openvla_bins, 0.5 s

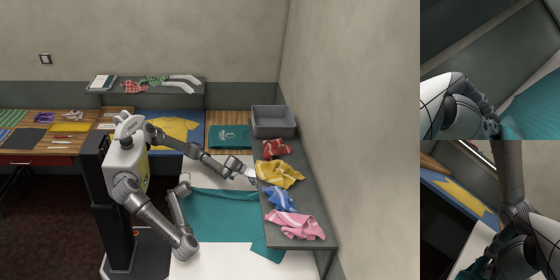R -160 273 1996, 1 46 89, 1 -89 46, 0, tips 17 41 135, 23 56 136, 5 54 136, -11 52 132. L 304 287 1910, 44 80 41, -83 19 52, 0, tips 18 -46 135, 24 -58 136, 6 -54 134, -11 -52 132. Base. Camera 1485, 0 -80 -61

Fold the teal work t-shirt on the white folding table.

128 128 128 126 127 129 0 128 128 128 128 128 128 128 128 128 128 128 128 128 127 129 128 128 128 1 128 128 128 128 128 128 128 128 128 128 128 128 128 128 128
